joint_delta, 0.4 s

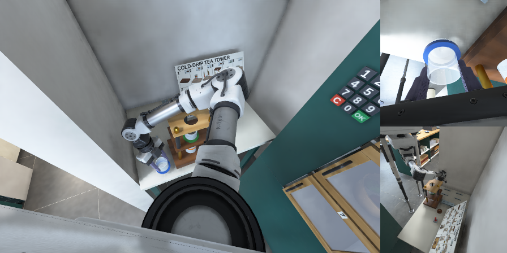R joints 12 96 -117 123 96 -83 37, 480 182 802, -14 -38 -91, 94 -34 0, 50. Torso joints 664. Base. Head 9 54. Camera 242 12 1446, 58 10 -81, 16 -99 0

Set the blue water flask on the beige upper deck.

R512523534517531481499495 T504 B500500500
